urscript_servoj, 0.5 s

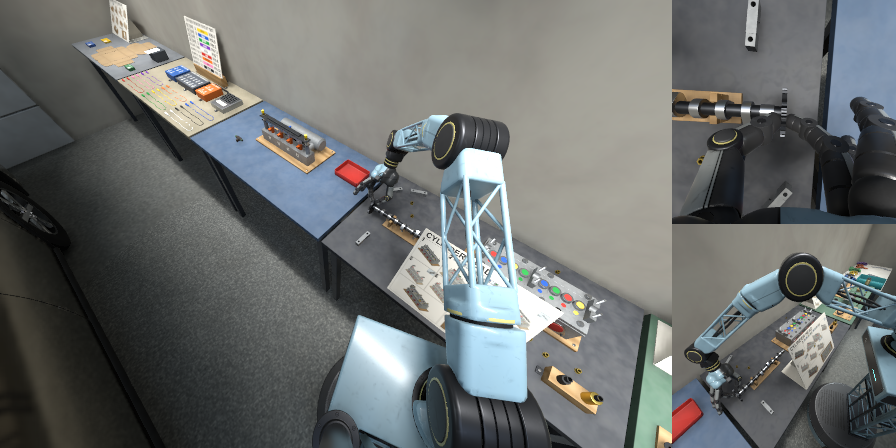R joints -13 65 11 67 4 65 -52, 763 314 84, -34 13 -93, 35 94 0, 1, tips 0 -14 175, 30 95 176, 0 10 178, -30 97 176. Torso joints 637. Base. Camera 9 229 938, 54 20 -82, 35 -94 0
servoj([-0.2319, 1.1358, 0.1929, 1.1634, 0.0735, 1.1419, -0.9098])
rq_move(253)
set_thumb([0.000, -0.014, 0.175])
set_index([0.030, 0.095, 0.176])
set_middle([0.000, 0.010, 0.178])
set_ring([-0.030, 0.097, 0.176])
set_torso([0.637])
set_base([0.000, 0.000, 0.0000])

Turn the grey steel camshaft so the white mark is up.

servoj([-0.2273, 1.1450, 0.1972, 1.1478, 0.0785, 1.1595, -0.9147])
rq_move(249)
set_thumb([0.000, -0.016, 0.175])
set_middle([0.000, 0.011, 0.178])
set_base([0.000, 0.000, -0.0001])
